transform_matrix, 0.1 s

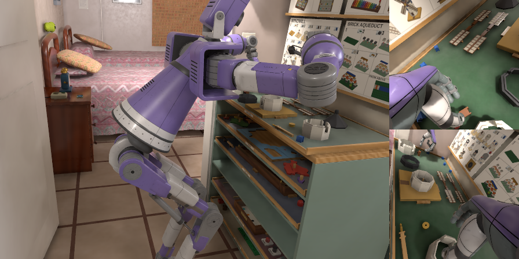R 460 -159 976, 1 0 -100, 71 71 0, 51, tips 15 14 125, 24 80 125, 6 80 125, -10 40 66. L 550 457 884, -39 -5 -92, -85 41 33, 28, tips 15 -23 124, 24 -66 125, 6 -66 125, -10 -40 66. Base. Camera -306 -1131 1235, 30 89 -35, 95 -30 5
right matrix: -0.706 0.709 0.007 0.460 0.709 0.706 -0.001 -0.159 -0.006 0.004 -1.000 0.976; gripper: 0.051; thumb: 0.015 0.014 0.125; index: 0.024 0.080 0.125; middle: 0.006 0.080 0.125; ring: -0.010 0.040 0.066
left matrix: -0.361 -0.849 -0.386 0.550 -0.910 0.412 -0.054 0.457 0.205 0.331 -0.921 0.884; gripper: 0.028; thumb: 0.015 -0.023 0.124; index: 0.024 -0.066 0.125; middle: 0.006 -0.066 0.125; ring: -0.010 -0.040 0.066
base: 0.000 0.000 0.000

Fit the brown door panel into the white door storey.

right middle: 0.006 0.079 0.125
left matrix: -0.362 -0.849 -0.386 0.547 -0.910 0.412 -0.054 0.458 0.204 0.332 -0.921 0.877; gripper: 0.023; thumb: 0.015 -0.027 0.124; index: 0.023 -0.064 0.125; middle: 0.006 -0.065 0.125; ring: -0.010 -0.041 0.066
